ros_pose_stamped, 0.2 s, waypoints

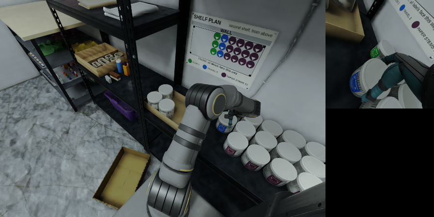R 88 -520 616, 0 1 -100, 64 -77 -1, 81, tips 14 -17 100, 19 87 105, 3 82 106. Base. Head -48 47. Camera -7 99 1245, 46 -51 -73, -74 -67 0
pose: {position: {x: 0.0881, y: -0.5202, z: 0.6157}, orientation: {x: -0.941, y: -0.340, z: 0.000, w: 0.003}}
gripper: {position: 0.0806}
thumb: {thumb_x: 0.0140, thumb_y: -0.0171, thumb_z: 0.1000}
index: {index_x: 0.0186, index_y: 0.0865, index_z: 0.1049}
middle: {middle_x: 0.0033, middle_y: 0.0824, middle_z: 0.1056}
base: {forward: 0.0000, left: 0.0000, turn_left: 0.000}
head: {pan: -0.830, tilt: 0.815}

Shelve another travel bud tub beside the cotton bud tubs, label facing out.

pose: {position: {x: 0.0879, y: -0.5200, z: 0.6144}, orientation: {x: -0.941, y: -0.340, z: 0.000, w: 0.002}}
thumb: {thumb_x: 0.0132, thumb_y: -0.0184, thumb_z: 0.0988}
index: {index_x: 0.0184, index_y: 0.0871, index_z: 0.1050}
middle: {middle_x: 0.0033, middle_y: 0.0845, middle_z: 0.1056}
head: {pan: -0.831, tilt: 0.815}
